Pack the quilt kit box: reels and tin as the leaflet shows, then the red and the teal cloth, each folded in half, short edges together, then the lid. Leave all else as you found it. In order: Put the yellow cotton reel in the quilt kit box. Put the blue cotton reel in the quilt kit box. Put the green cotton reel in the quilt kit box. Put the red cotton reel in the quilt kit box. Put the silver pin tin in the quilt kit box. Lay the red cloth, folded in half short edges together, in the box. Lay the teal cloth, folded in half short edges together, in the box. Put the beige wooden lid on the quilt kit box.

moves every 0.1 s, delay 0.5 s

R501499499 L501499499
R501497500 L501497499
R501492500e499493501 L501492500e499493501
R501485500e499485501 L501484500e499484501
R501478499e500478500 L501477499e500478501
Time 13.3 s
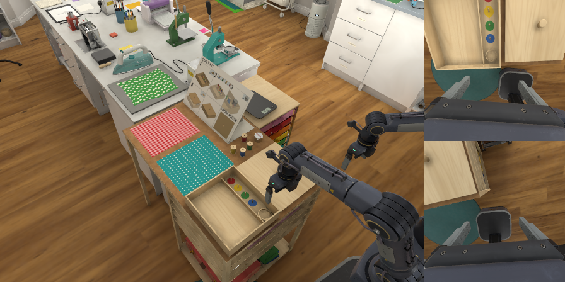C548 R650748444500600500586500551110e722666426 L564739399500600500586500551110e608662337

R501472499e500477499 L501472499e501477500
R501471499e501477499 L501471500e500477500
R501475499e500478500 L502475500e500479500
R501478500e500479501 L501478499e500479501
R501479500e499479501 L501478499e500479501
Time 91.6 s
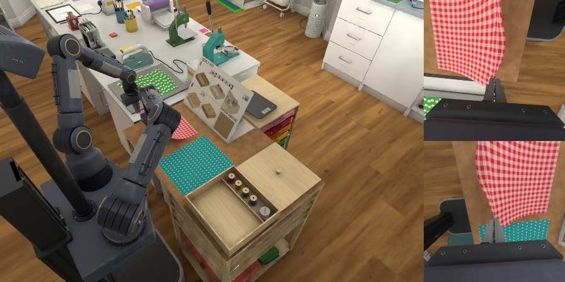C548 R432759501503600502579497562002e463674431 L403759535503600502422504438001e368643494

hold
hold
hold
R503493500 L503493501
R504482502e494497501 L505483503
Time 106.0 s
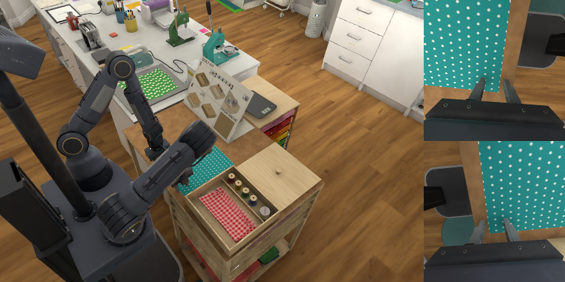C548 R465786437503600502579496562041e493664400 L437786472502600502422503438040e419653481

R502505500501500500493 L503504501500499499493
R502504500 L503503501
hold
R503503502 L505502502501500499500
R504503503500500499490 L505502503501500499491
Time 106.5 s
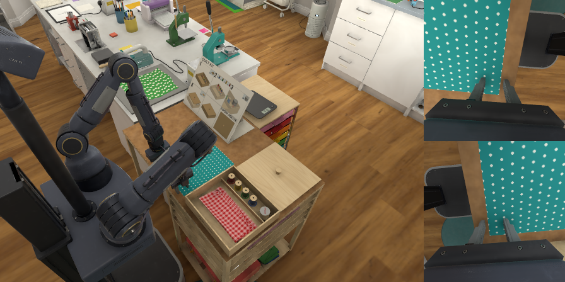C548 R465789437502600502578497562040e493666401 L437789472502600502421502439040e421655482

R505503504 L507502504
R506503504501500499491 L507502505500500500492
R507504504 L508502506
R506504504500500500493 L507503505500500500494
R507504505 L507503505
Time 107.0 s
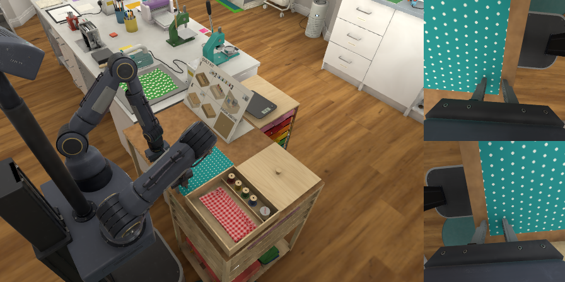C548 R465789436502600502578497562027e493666401 L437789472502600501421502438027e421655481

R506504503500500501495 L507503504501500500495
R507504504 L508503505
R507504504 L507504504
R508504505 L507504505
R507504504 L507503505
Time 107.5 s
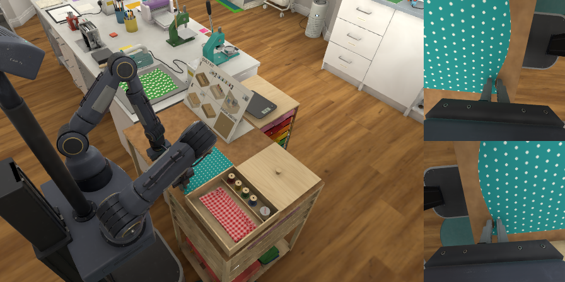C548 R467788438503600502578497562007e493666401 L439789474502600501421503438008e420656484

L507503504500500499500
hold
hold
hold
hold
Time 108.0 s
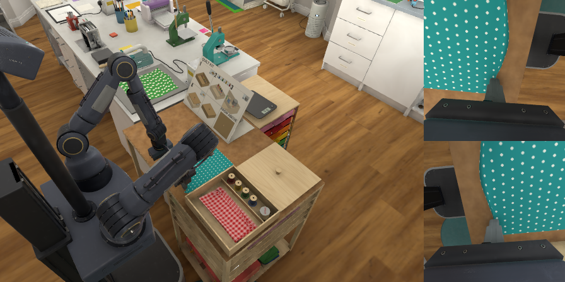C548 R468788439502600502578497562000e495667400 L440788475502600502421503438000e419657485

hold
R504500502501500499537 L503496502500500500537
R504495502 L503490502
R502491501 L502491501
R501491499500500500500
R501495499
hold
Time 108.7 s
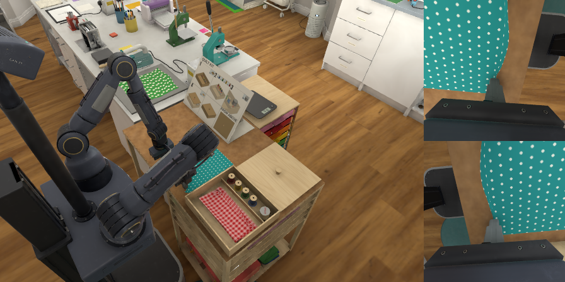C548 R468788440502600502578497562000e495667400 L441788475502600502421503438000e418656486

hold
hold
hold
hold
L501502500
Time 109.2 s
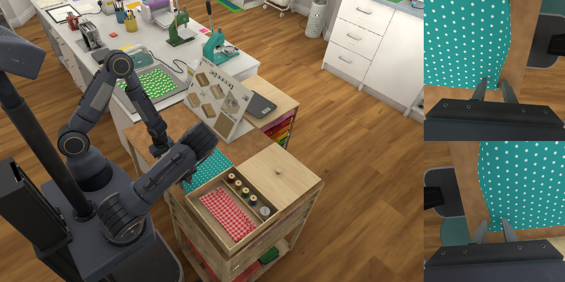C548 R469785440503600502579496562037e494664398 L441785476502600502421503438037e416655486

hold
hold
hold
R502504501 L502503500
R502506501 L502505500
R502506501
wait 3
R502505500 L502505500
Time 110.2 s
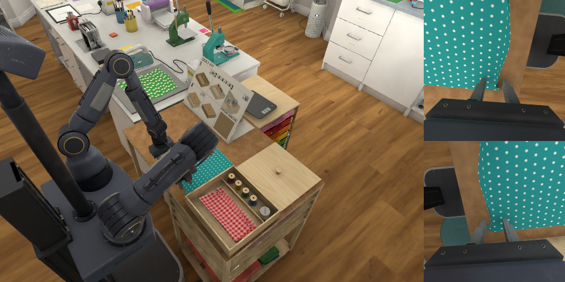C548 R469785440503600502579496562037e494665398 L441786476502600502421503438037e417655486

R501511500 L502511500
R501514500 L501513501
R501510500 L501509501
R502509500 L501508501500500499500
R502507500 L502506501
R502505500500501500493 L502505501501500499493
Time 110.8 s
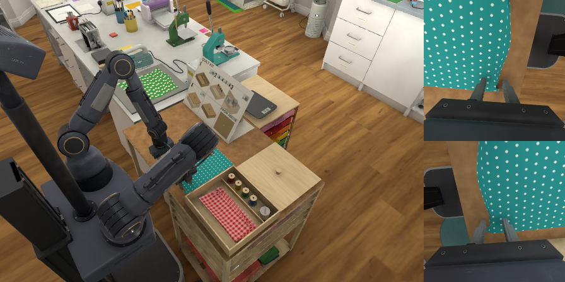C548 R469787440503600502579496562037e494666400 L441787476503600502421503438037e419656485

L502504501
R502504500 L502503501
hold
R504503501
hold
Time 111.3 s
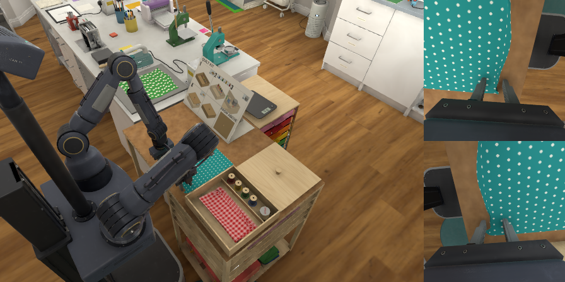C548 R469789440502600502579497562036e495667400 L441789476503600501421503439036e419657486

R504504501500500499492 L505503503500500500492
R505504502 L506503504
R505504503500500500493 L506503505501500499493
R507504504 L506503505
R506504503500500500494 L505503504500500500495
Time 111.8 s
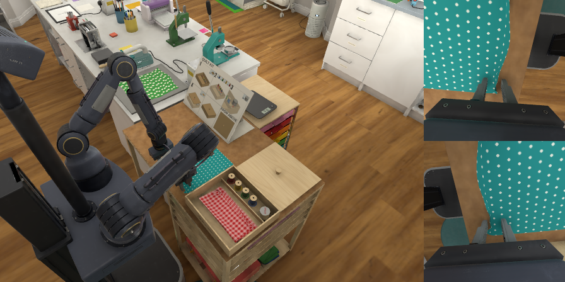C548 R469789440502600502579497561030e494667400 L441789475503600502421503438030e419657485

R507504504 L507503505
R506505503500500500495 L505504504500500500495
R507505503 L506504505
R507505504 L507504505
R508504504 L508504506
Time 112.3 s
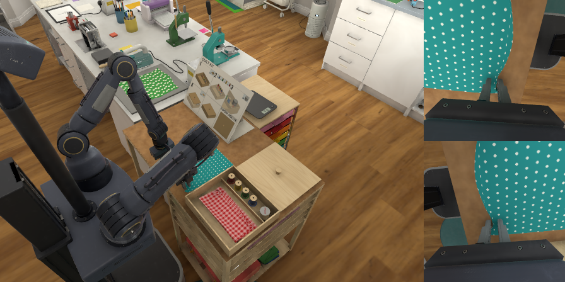C548 R470788441503600502579497561008e495668400 L442789476503600502421504438008e419657486

R508504504
hold
L504503503
hold
hold
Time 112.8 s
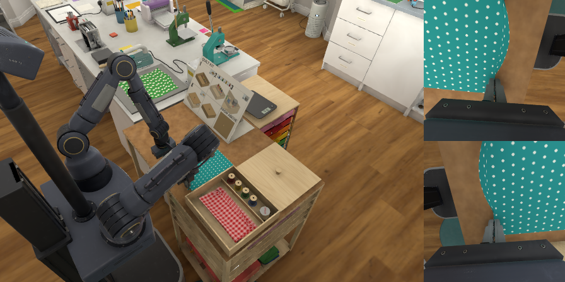C548 R471788442502600502579497562002e495668400 L444789478503600502421503438001e418658488

hold
hold
hold
R503505501
hold
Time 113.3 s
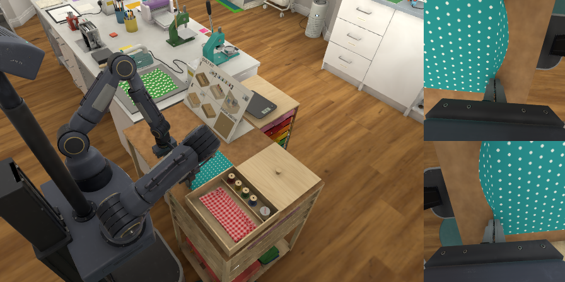C548 R472788443502600502579497562002e496669400 L445789478503600502421503438001e418658488

R504499501 L504498502
R505490502 L505489503
R506474503 L505473503
R507459504 L506459504
R508449505 L507449505
R508446505 L508446505
R509444505 L509445505
R509444506 L509444506
R509444506e488479480 L509444506
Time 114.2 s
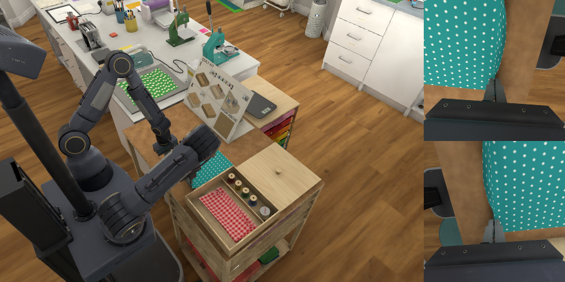C548 R474781444503600502579496562002e495662394 L446781480504600502421504438001e410652489

R509445506 L509445506
R510444506 L510444506
R510444506 L509444505
R510446505 L510446505
R512445504 L512445503
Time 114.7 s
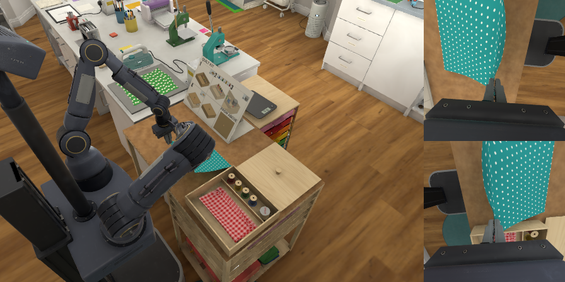C548 R477752447503600502579496562002e490650380 L449752482504600502421504438001e392640486

R518448496 L518448496
R526455486 L526455486
R534469475 L535469475
R540483466 L541483465
R543494460e495496471 L544494460
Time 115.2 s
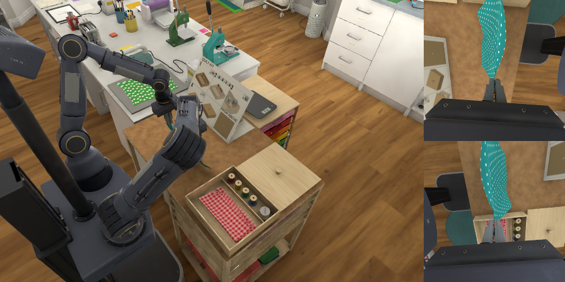C548 R481723449503600502579496562002e484642372 L453723485504600502421504438001e382635480

R543499459 L543500459
R543502458 L543502458
R542502459500500500500 L543502459
R542502459 L543501459
R543502459 L543501459
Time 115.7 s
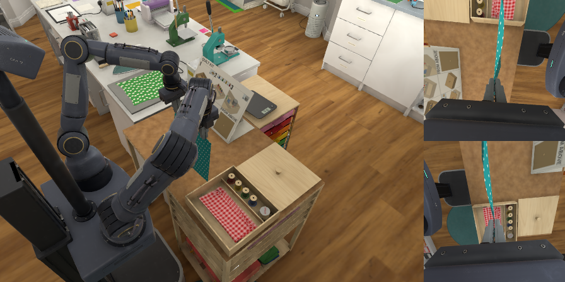C548 R496705438503600502579497562002e481639359 L468705474503600502421504438001e395636477

R543502458 L543501458
R542502459 L542502459
R539508461 L540508461
R537517464 L538517464
R526528475 L528527475
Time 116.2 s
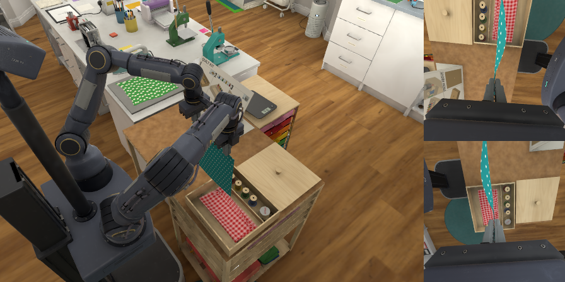C548 R517705417503600502579496562002e479638348 L489705453503600502421503438001e417643467

R514535488 L515535488
R504528498 L505528499
R501514501
hold
hold
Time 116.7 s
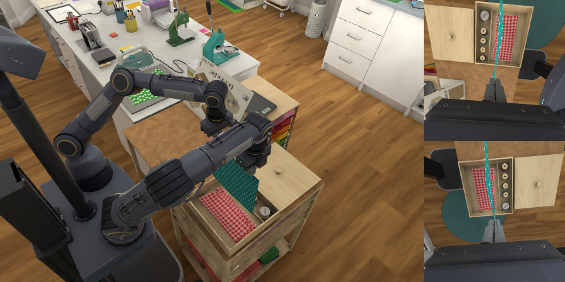C548 R537709397503600502579496562002e482641343 L508709433503600502421503438001e435656452

L503502499
hold
hold
hold
hold
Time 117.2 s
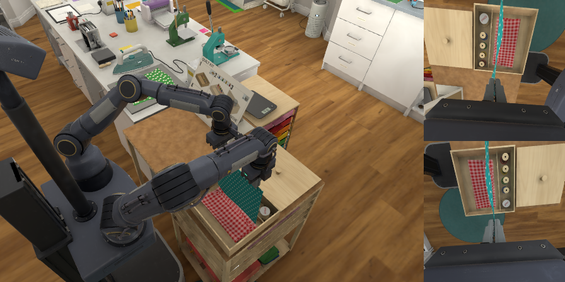C548 R538718396503600502579496562002e483643343 L509717432504600502421504438001e436657453

R494509494 L495508493
R486517488 L487516487
R481522483e480489487 L481522483e485484511
R481523483 L482522484
R481525484 L483525484
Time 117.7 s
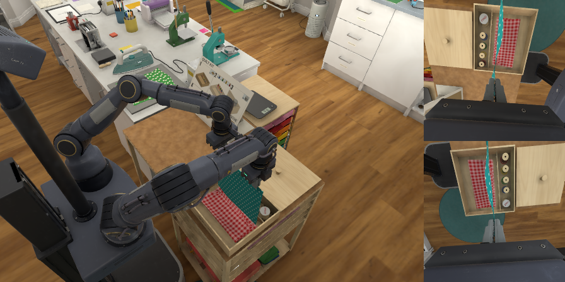C548 R538718396503600502579496562002e483643343 L510718432503600502421504438001e436657453

R481527484 L482526484
R483527485 L483527484
R483528485 L484528485
R484529486 L485529486
R485530487 L485529487
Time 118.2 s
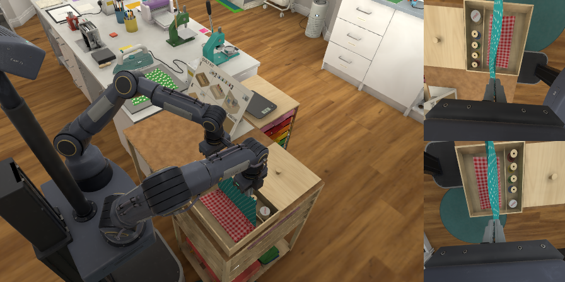C548 R530726389503600502579496562002e477639338 L501726425504600502421504438001e432653455

R485531487 L486530487
R486530488 L487530487
R487529488 L487529488
R488526490 L488527489
R493517493 L494517493
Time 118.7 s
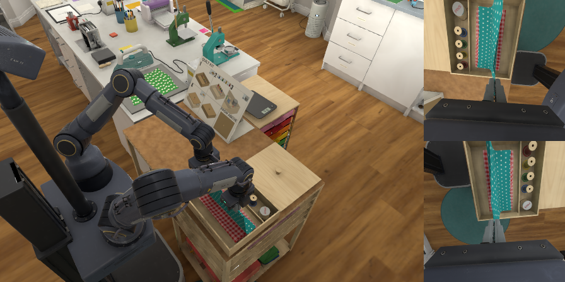C548 R520740382503600502579496562002e474638336 L492740417503600502421504438001e432652454

R499507498
L502502500
hold
hold
hold
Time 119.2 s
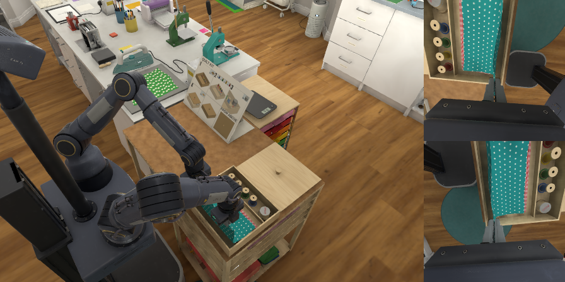C548 R512754376503600502579496562002e476640335 L484754411503600502421504438001e434654450

hold
R512504507 L512503507
R522507514 L522506515
R529512520 L529511520
R530515521 L531515521
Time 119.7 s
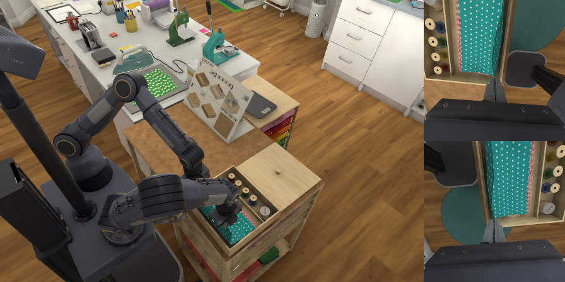C548 R512754376503600502579496562002e476640335 L484754411503600502421504438001e434654451

R529520520 L530520520
R527524518 L527524518
R524529516e523522511 L524529516
R521532514 L522533514
R517535511 L518536511
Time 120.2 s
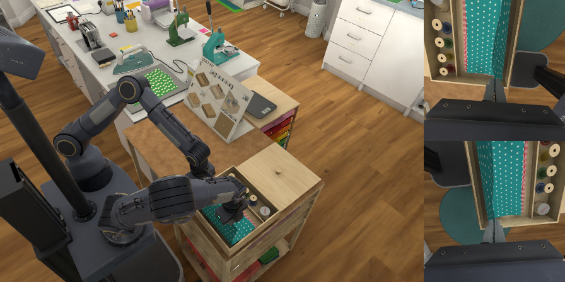C548 R521757382502600502579497562002e486647338 L492757417503600502421503438001e438660453

R514536509 L514536508
R510536505 L510536506
R507532503 L508532503
R504520501 L505520500
R502509500
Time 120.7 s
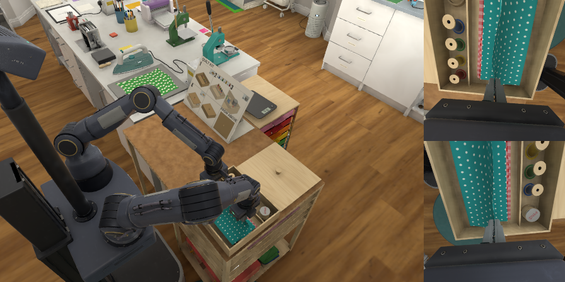C548 R532770390502600502579497562002e500661344 L504770426503600502421503438001e446674454

L502501500
hold
hold
hold
hold
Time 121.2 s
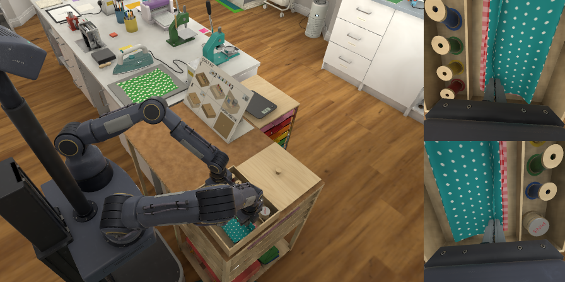C548 R536784393503600502579496562002e506669348 L507784428503600502421504438001e449683453

L503502499
hold
hold
hold
hold
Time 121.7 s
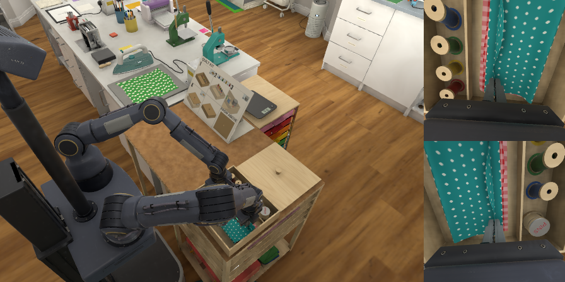C548 R535784392503600502579496562002e506669348 L507784428503600502421504438001e449683453

hold
hold
R502502500500500500517 L502502500500500500517
hold
hold
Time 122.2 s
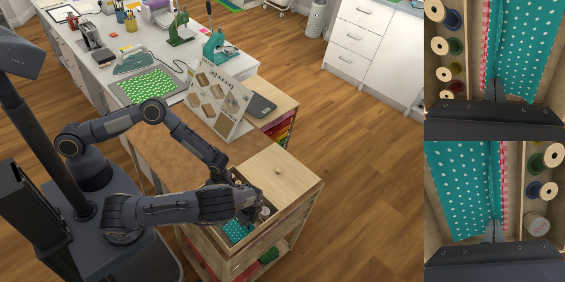C548 R535784392503600502579496562002e506669348 L508784428503600502421504438001e449683453

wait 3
R502501500 L502501500
R502491500 L502492500
R502477500 L502478499
R501467500501503500500 L502469499500498501500
R501463501502507500531 L501468499500494501500e489476507
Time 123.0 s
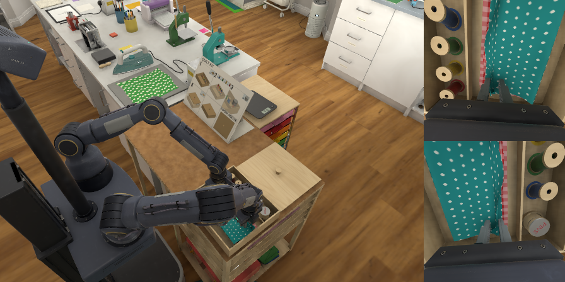C548 R535784392503600502579496562019e506669348 L507784428504600502421504438018e449683453

R504465505503513501500 L501472501500488501500
R508469512504516501500 L499475503500484500500
R513479520505518500500 L497477505499482500500
R516488527505519500500 L493479508499481501500
R518497531505519500500 L489484511500481501500
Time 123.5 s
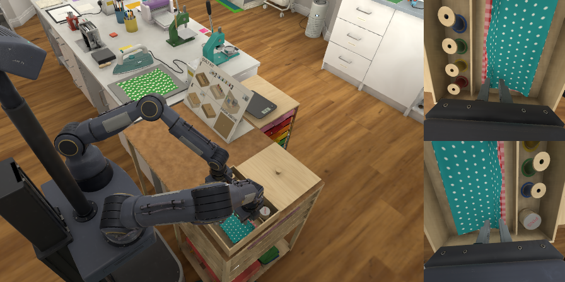C548 R535774393503600503580495559019e501661345 L507775428503600502423504437018e447676454

R519500533506519500500 L487485513500480501500
R518502532506519500500 L485488513499481500500
R519502532505519500500 L484491514499481500500
R519502533505519500500e505505519 L483492515500481501500
R519502533505518499500 L483493516500481501500
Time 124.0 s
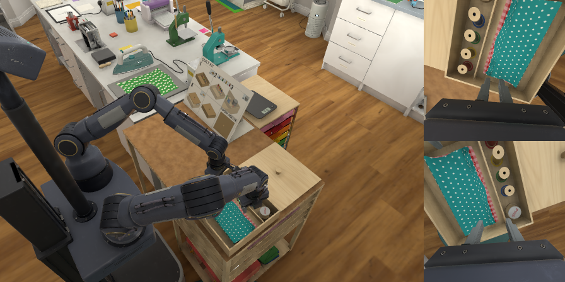C548 R540761402505599510594492532050e499658349 L505762430502600502444503417018e441666456

R520501532506518499500 L483492515499481501500
R520501533506519499500 L483492516499481501500
R520501532505519500500 L483492515500481501500
R519502532505518500500 L484492515500481500500
R520503531505519500500 L484492514499481500500
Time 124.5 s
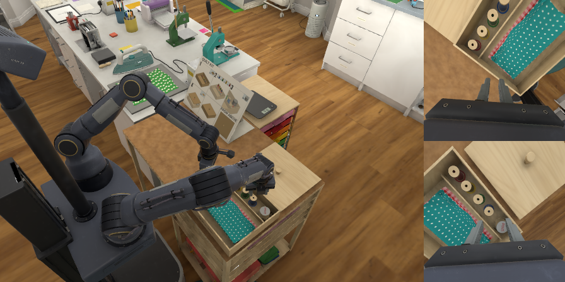C548 R549761418509598516600491498050e504663359 L496755438502600502476502403018e434656459

R520504531505519499500 L483492515499481501500
R521507531505519499500 L483492515500481501500
R521510529505518499500 L484492516500481501500
R523514526506518500500 L484492515500481500500
R523517525506519500500 L483492516499481500500
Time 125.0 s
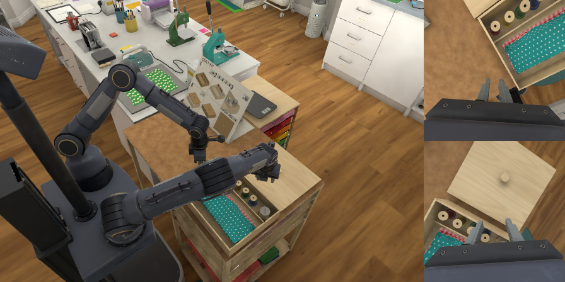C548 R558761435516596521593492465050e506669372 L486750446501600501510501401018e425648462

R522519522505518499500 L483492514499482501500
R521520518504516499500 L484493514500482501500
R516516512503512499500 L489495510500487501500
hold
R503503501501501500500
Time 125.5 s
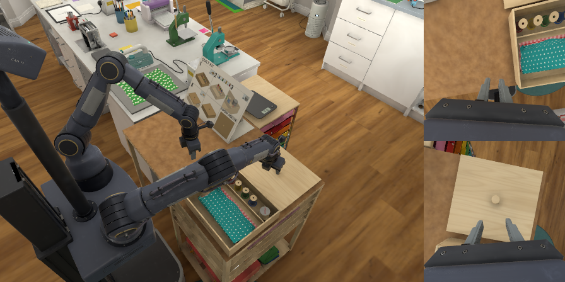C548 R568765450524594523576497435050e507680386 L476746454501600501543500410018e415641464

R502502500 L502501500500500500500
hold
hold
hold
hold
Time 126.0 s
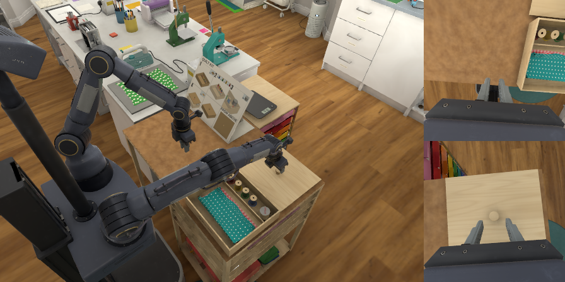C548 R574772456530593522561500421050e507688393 L470743459500600500561500421018e411638465

R502503501
hold
hold
R503502500
hold
R503504501
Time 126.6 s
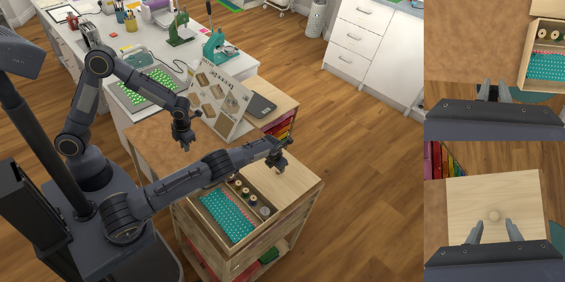C548 R574772456529593523562500421050e507688393 L470743459500600500561500421018e410638465

R505511503
R507517504
R508522505
R509522506
R509522506
R508518505
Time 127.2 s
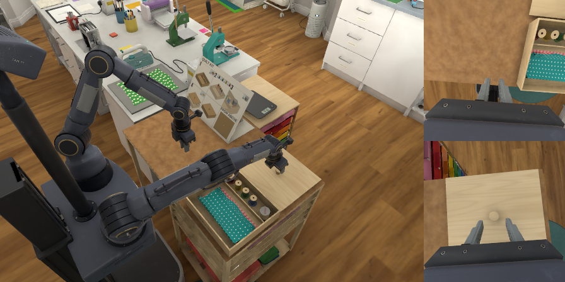C548 R575772456529593523562500421050e508690393 L470743459500600500561500421018e410638465

R506511503
hold
hold
R503502500500500500460
R503503501500500500460
